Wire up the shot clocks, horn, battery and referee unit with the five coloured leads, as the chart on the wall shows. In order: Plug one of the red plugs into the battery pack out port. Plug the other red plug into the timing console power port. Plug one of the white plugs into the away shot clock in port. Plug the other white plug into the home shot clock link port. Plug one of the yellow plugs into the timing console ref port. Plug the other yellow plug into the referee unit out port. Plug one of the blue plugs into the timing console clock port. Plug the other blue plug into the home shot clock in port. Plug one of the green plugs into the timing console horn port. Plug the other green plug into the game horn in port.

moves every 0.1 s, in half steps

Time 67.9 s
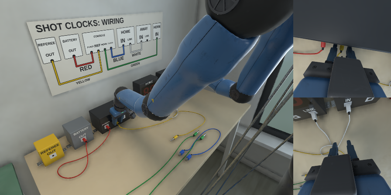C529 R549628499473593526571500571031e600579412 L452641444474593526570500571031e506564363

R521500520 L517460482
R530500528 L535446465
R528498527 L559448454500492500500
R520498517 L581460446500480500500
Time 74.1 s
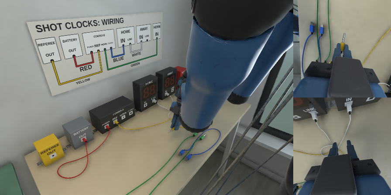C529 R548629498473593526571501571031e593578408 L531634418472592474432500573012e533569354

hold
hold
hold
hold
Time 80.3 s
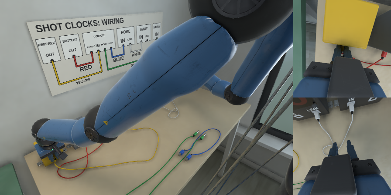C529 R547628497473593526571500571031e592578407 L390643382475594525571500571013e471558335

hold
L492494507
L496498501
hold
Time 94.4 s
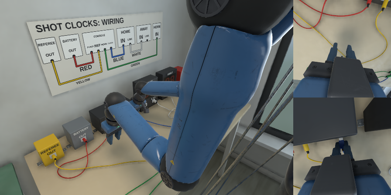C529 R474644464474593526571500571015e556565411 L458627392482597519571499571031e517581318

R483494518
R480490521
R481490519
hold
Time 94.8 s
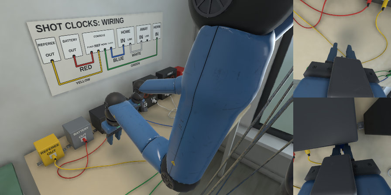C529 R473644466475594525571500571015e552561413 L458626391482597519571499571031e518581318

R492494507
R497498503
R499498503
hold
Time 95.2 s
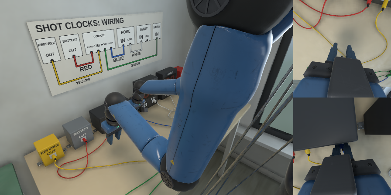C529 R473644466474593526571500571015e553563413 L458627392482597519571499571031e517581318

hold
R500500500500500500500
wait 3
R500500500500500500516
hold
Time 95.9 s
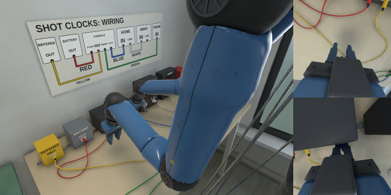C529 R473644466474593526571500571015e554563412 L458627392482597519571499571031e517581318

hold
hold
R500498500
R503488497 L512500498498494501500
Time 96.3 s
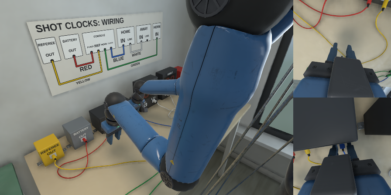C529 R473644466474593526571500571031e553563412 L458627392482597518570500571031e517581318

R506478494 L528500495497484499500
R516462484 L554500491497470497500
R531448471 L582498488496456495497
R555448457 L603500486495446491500
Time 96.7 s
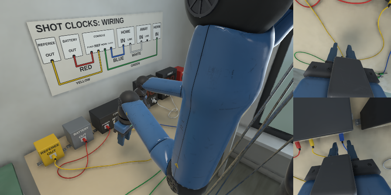C529 R478634461474593526571500571031e561569408 L472627390481598511548500588031e521581315

R579458451 L613502484496440489500
R594474473 L616506483496436489500
R601486507 L617510485498436488500
R598492523500500500500 L618516487500436487500
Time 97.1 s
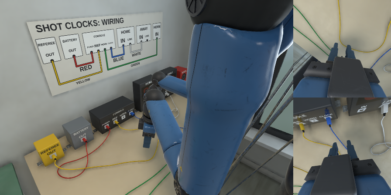C529 R499629458473593526571500571031e579578399 L499629386486599501501499600028e525582309

R586496525 L618522487500436487500
R563498519 L618528487502438487500
R540498512 L618532487504438486500
R520498504 L610534489505440488500
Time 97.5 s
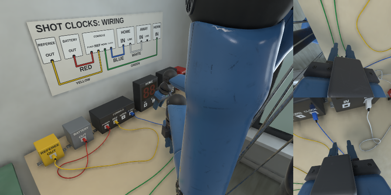C529 R511628462473593526571500571031e588580396 L524635384494600498454499589028e525582305

L598532491505446490500
L574524495503460491500
L547514497502476493500
L523506499503488497500
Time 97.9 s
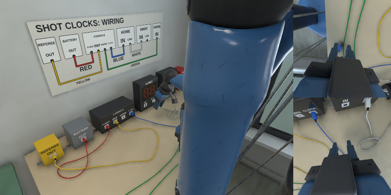C529 R512628461474593526571500571031e589580395 L539639382499600500433499574028e524581304

L508502499501496497500
hold
L500500500
L500502500500500500493
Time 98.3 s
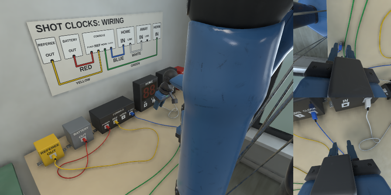C529 R511628461474593526571500571031e589580395 L539640382500600500432500573028e524581304

L500512500500498500500
L501524497500496500486
L503538495500494500500
L503546497500492500500
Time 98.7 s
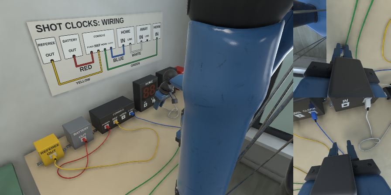C529 R511628461474593526571500571031e589580395 L539646382500600500429500571014e524581303

L501542497500494500500
L500530500
L500516500
hold
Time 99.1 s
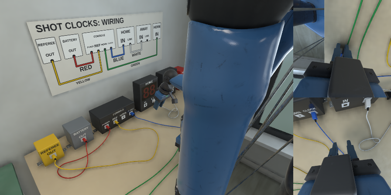C529 R511628461474593526571500571031e589580395 L539652382500600500428500569014e524581304

hold
L500498500500500500486
hold
L500500500
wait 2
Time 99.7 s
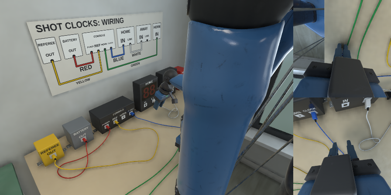C529 R511628461474593526571500571031e589580395 L539652382500600500428500569007e524581304

hold
hold
hold
L503484503
L502468508501502502500
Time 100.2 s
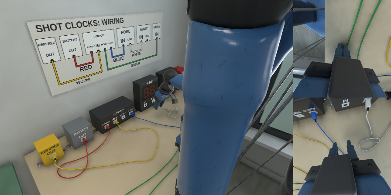C529 R511628461474593526571500571031e589580395 L540651382500600500428500569007e524581304

L483452525506516504500
L457442541511532509500
L434442555519546513500
L419450562524556515500
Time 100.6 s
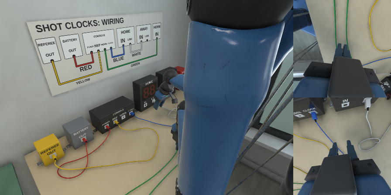C529 R512628461474593526571500571031e589580395 L531639390495599509446489583007e525582305

L416458565528558514500
L417464567529558512500
L419472566530560507500
L420482566531560505500
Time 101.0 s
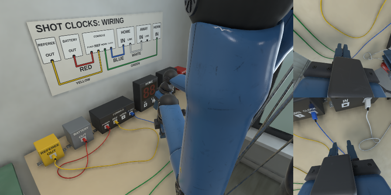C529 R511628461474593526571500571031e589580395 L512631405497594533489467594007e526582307

R492498490494500506500 L422496565532558500500
R482496476486500515503 L422506565530560496500
R469494456475500525500 L424516563529560493500
R458492436463500535500 L426522562529558491500
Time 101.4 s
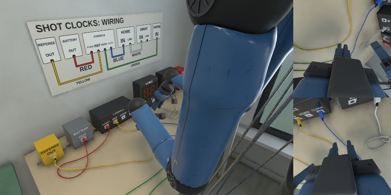C529 R507627456463592516570516570031e590580395 L495632419519584550529446579007e520581318

R455492433462500538500 L433522553524550490500
R458492436464500537500 L445518543520544489500
R457496432464500537500 L454516534516538491500
R451504426462500540500 L466510524510528492500
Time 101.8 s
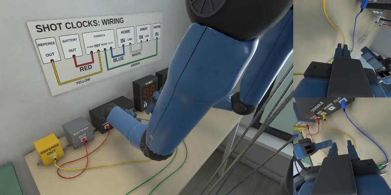C529 R497626441439579491560553560034e593581392 L482637430544573552547432556007e503574337

R450514430469500533500 L481506513505516496500
R459530446483500518500 L493502504502508499500
R469538462494500506500
R474534473 L499500498500500500500
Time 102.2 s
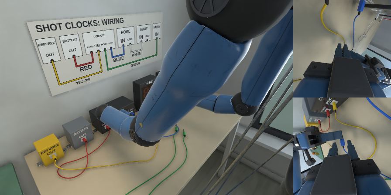C529 R488632429427566481551570550034e593581391 L479637431550571550550429550007e497570343

R480528477
R486524482 L500500500
R490516489500498500466
R496506495
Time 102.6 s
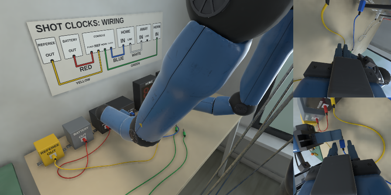C529 R484637425427566480550570550034e591581392 L479638431550571550550429550007e497570343

R499502498
hold
hold
hold
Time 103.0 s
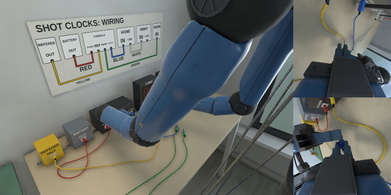C529 R484637425428566480550570551015e591581392 L479638431550571550550429550007e497570343

hold
hold
L502500499500500500517
hold
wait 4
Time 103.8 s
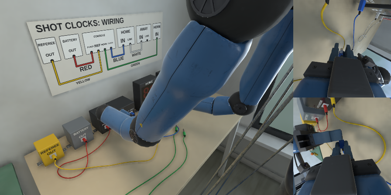C529 R484637425428566480550570551015e591581392 L479638431550571550550429550024e498570343

L497494497
L491486490
L481474479499498503500
L466460461496498506500
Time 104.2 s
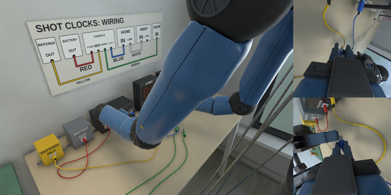C529 R484637425428566480550570551015e591581392 L477635429549571550550430551024e498571340

R501496504501500497500 L460460442489496518505
R501492516508502493500 L457476426480492536500
R503484535516500484500 L460490414474492549507
R504474558527500472500 L461496412469492554500
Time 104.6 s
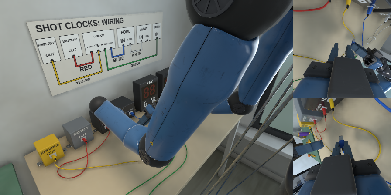C529 R484636429432571484554564555015e590580393 L467629413527587541562452562031e506577330

R504474577536500463500 L460496414469492554500
R505488587541500459500 L461494418473494553500
R506504590541502459500 L467494431477496545500
R507522586540502460500 L476496453485500530500
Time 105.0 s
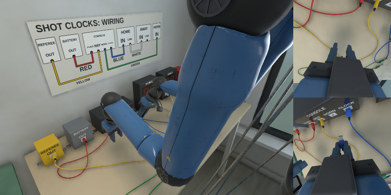C529 R486633447455589508568528568015e579578399 L460627395489597523570491571031e516580320

R507526573535500465500 L485496473491500518500
R503518549524500476500 L494498489494500508500
R502510527514500485500
R504506511
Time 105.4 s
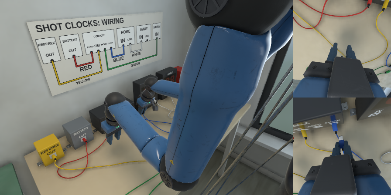C529 R486637459473593526571501571015e571574403 L457627392482597518571500571031e517581318

hold
hold
R499498498
hold
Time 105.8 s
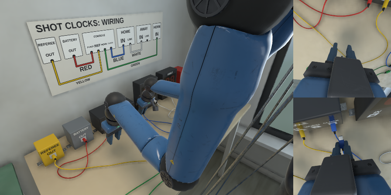C529 R487637459474593526571500571015e571574403 L458627392482597518571500571031e517581318

hold
hold
R499500498
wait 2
R508500510
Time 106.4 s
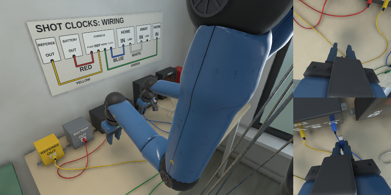C529 R487637459474593526571500571015e570574403 L458627392482597518571500571031e517581318

R518504524
R533508542
R546512559
R553514565
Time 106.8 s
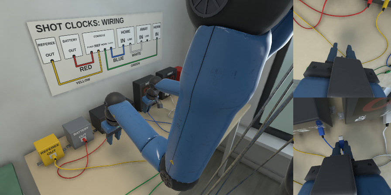C529 R495640470473593526570500571015e573575406 L458627392482597518571500571031e517581318

R551514566
R537514562
R519512553
R500510540
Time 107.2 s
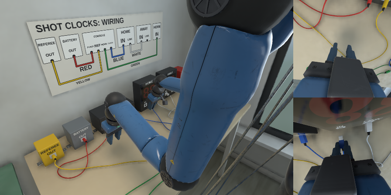C529 R501643483473593526571500571015e574573412 L458627392482597518571500571031e517581318

R485506526
R481502519
R482498516
R484498516
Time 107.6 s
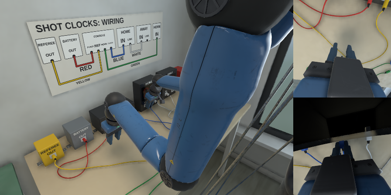C529 R498644487474593526571500571015e569569417 L458627392482597518571500571031e517581318

R486498515
R483492518
R480488521
R480488521
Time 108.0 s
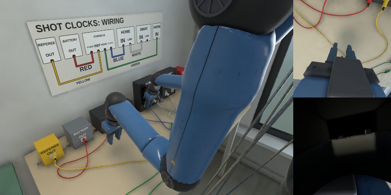C529 R496644488476594525570500571015e565566420 L458626391481597518571500571031e517581318

R481490519
R489494510
R494498506506500506500
R495498504
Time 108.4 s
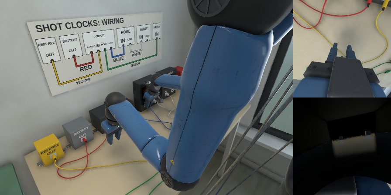C529 R496644489474593526570500571015e566567420 L458627392482597518571500571031e517581319

hold
hold
R500500500500500500500
hold
hold
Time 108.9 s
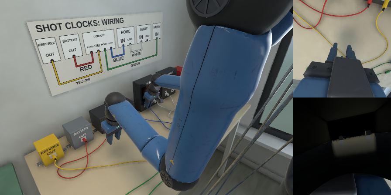C529 R496644489474593526571500571015e566567419 L458627392482597518571500571031e517581319

hold
R500500500500500500516
hold
hold
hold
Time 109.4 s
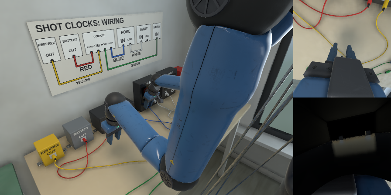C529 R496644489474593526571500571031e566567419 L458627392482597518571500571031e517581318

hold
R501488497
R503474495501500502500
R515460482
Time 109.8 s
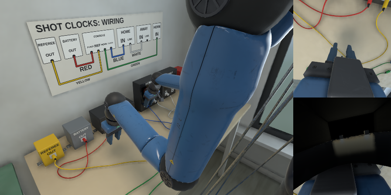C529 R497640488473593526571500571031e567568418 L458627392482597518571500571031e517581318

R532446469
R551448450
R566458432
R571472428
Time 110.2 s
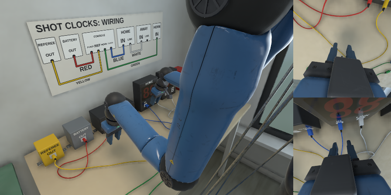C529 R507630478473593527571500571031e580576406 L458627392482597518571500571031e517581319

R565482435
R548490453
R530494469
R514498485
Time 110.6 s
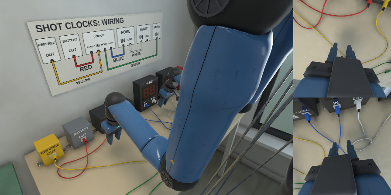C529 R518627466473593527571500571031e591580395 L458627392482597518571500571031e517581318

hold
hold
hold
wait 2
R502500499
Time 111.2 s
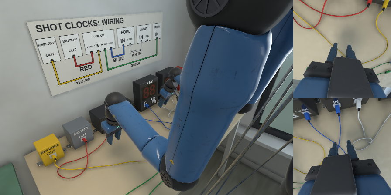C529 R518627466473593526571500571031e591580395 L458627392482597518571500571031e517581319

hold
hold
hold
B500496500
B500488500
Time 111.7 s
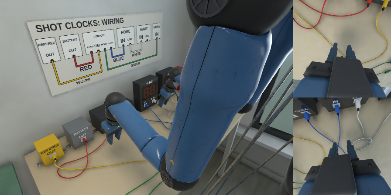C529 R519627467474593527571500571031e592580395 L458627392482597518571500571031e518581319

B500479500
B500470500
B501461500
B501454500
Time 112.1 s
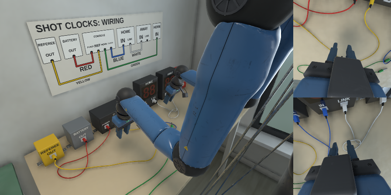C529 R529627477474593527571500571031e600580404 L469627403482597518571500571031e527581328

B500450499
B500447499
R502498499 B500445500
B500445500
